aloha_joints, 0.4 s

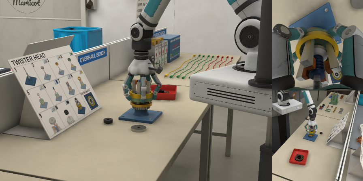R joints -2 29 116 0 34 -30, 528 20 88, 0 0 -100, 85 53 0, 85, tips 0 -51 146, 47 -15 146, 29 40 146, -30 41 146, -50 -15 146. Torso joints 745. Camera -504 1169 490, 66 -71 -24, -73 -68 1
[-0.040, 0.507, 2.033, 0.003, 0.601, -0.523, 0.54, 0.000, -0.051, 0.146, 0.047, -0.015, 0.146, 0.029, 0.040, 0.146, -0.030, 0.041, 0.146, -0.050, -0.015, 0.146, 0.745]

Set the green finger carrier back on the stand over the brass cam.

[-0.040, 0.506, 2.033, 0.003, 0.602, -0.524, 0.59, 0.000, -0.056, 0.146, 0.052, -0.016, 0.147, 0.031, 0.044, 0.147, -0.032, 0.045, 0.147, -0.054, -0.017, 0.147, 0.745]
